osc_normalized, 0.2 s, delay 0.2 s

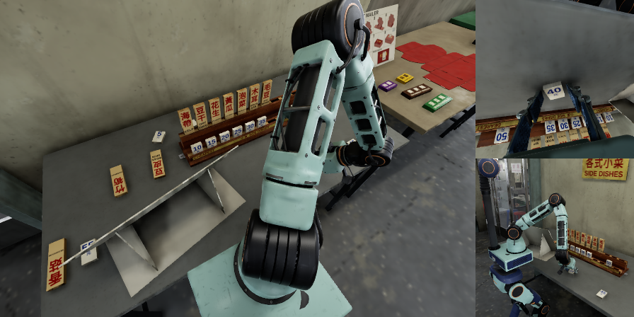R 277 -325 827, 60 24 -76, -38 92 -1, 59. Base. Camera -15 100 1460, 53 -29 -80, -48 -88 0

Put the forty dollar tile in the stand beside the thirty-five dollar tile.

[0.000, 0.000, -0.003, 0.000, 0.000, 0.000, 0.57, 0.000, 0.000, 0.000]
